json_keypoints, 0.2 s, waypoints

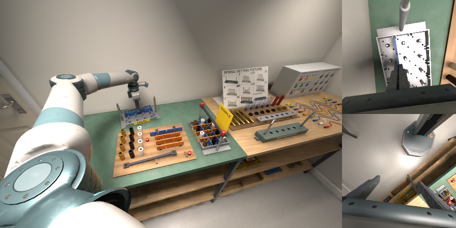R 444 -275 329, 0 0 -100, 0 100 0, 128. L 563 686 43, 0 0 -100, -51 -86 0, 4. Base. Head 37 39. Camera 123 53 603, 62 47 -63, 60 -80 0
{"right": {"points": [443.9, -274.6, 449.4, 443.6, -348.6, 329.4, 443.6, -200.6, 329.4]}, "left": {"points": [563.5, 686.5, 163.5, 557.0, 676.1, 43.5, 569.1, 696.7, 43.5]}, "base": [0.0, 0.0, 0.000], "head": [0.644, 0.679]}

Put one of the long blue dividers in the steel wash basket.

{"right": {"points": [444.0, -275.3, 449.2, 443.8, -349.2, 329.1, 443.8, -201.2, 329.3]}, "left": {"points": [563.9, 686.1, 166.7, 555.0, 673.6, 46.8, 570.0, 698.8, 46.7]}, "base": [0.2, 0.0, -0.001], "head": [0.639, 0.680]}
